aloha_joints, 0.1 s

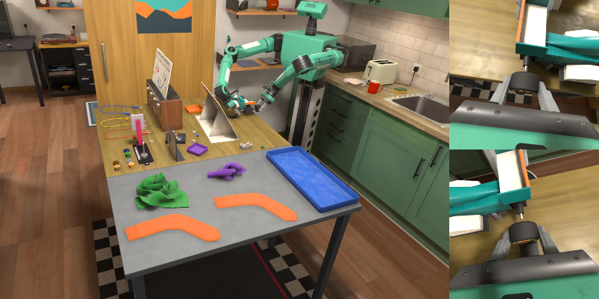R joints 80 23 -110 59 -52 88 -128, 605 -150 43, -58 25 -77, 40 92 -1, 51. L joints 93 -3 -131 117 29 -68 -56, 447 -84 47, 58 -25 -77, -40 -92 0, 51. Torso joints 711. Base. Camera 2180 1169 954, -64 -57 -51, -69 72 6
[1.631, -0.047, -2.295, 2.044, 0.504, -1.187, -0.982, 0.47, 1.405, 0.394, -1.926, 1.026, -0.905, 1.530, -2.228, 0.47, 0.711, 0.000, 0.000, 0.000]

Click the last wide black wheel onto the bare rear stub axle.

[1.631, -0.047, -2.295, 2.044, 0.504, -1.188, -0.982, 0.38, 1.407, 0.393, -1.925, 1.035, -0.909, 1.530, -2.232, 0.38, 0.712, 0.000, 0.000, 0.000]
